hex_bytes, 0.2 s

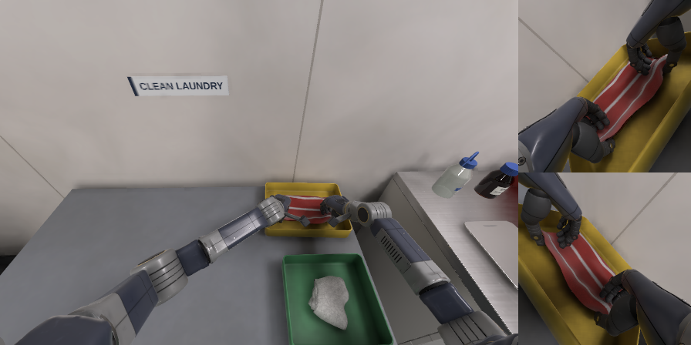R 264 685 463, -3 99 10, -32 -11 94, 26, tips 15 26 124, 21 67 125, 4 67 125, -12 67 121, -27 67 109. L 90 686 466, 4 99 10, -36 10 -93, 25, tips 15 -27 124, 21 -67 125, 4 -66 125, -13 -67 122, -28 -68 109. Base. Head 0 44. Camera 707, 0 70 72, 100 0 0

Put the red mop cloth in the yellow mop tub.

80F7D47F382E8028029D88007D180180082E7FF8008378007FD8338027FE83F8008108247FC7E17F98019EE7FF8268027FF7D98008007D18008007DB8018067CF801800800800800800
